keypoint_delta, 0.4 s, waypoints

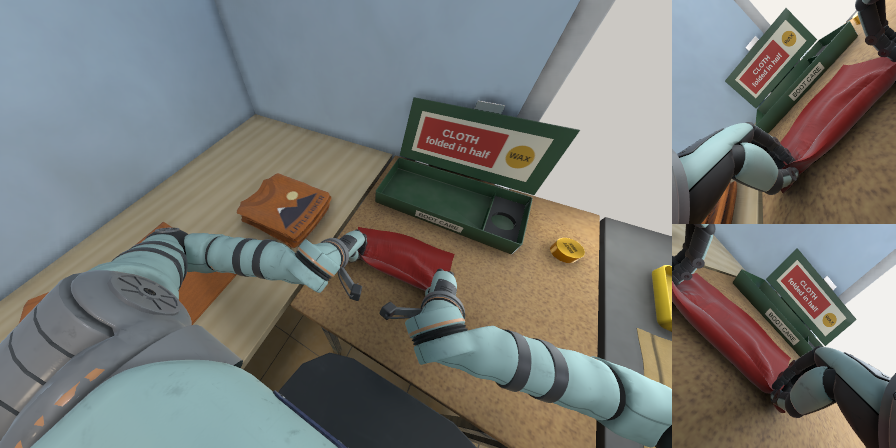R 168 521 192, 10 98 17, 52 -20 83, 0, tips 13 35 102, 18 46 104, 4 46 104. L 10 520 292, 11 98 17, -51 21 -83, 0, tips 13 -33 103, 18 -45 104, 3 -46 104. Base. Camera 547, -7 80 59, 100 8 0

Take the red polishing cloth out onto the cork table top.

R498501498500501498500501498t501505498i500496498m499500499 L498502497502499504498501497t500494498i500505498m500501499 B500500500
